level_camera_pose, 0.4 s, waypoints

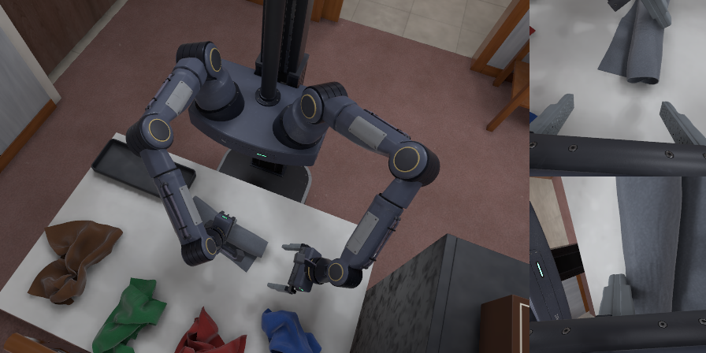R -50 1096 424, 33 71 63, -33 71 -63, 0. L 93 1084 285, -66 71 26, 36 0 93, 110. Base. Camera 1940, 4 88 47, 100 -5 0
R487774356533571563467571437000 L523771321434571526536500593110 B500500500

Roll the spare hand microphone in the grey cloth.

R485773352533571563467571437000
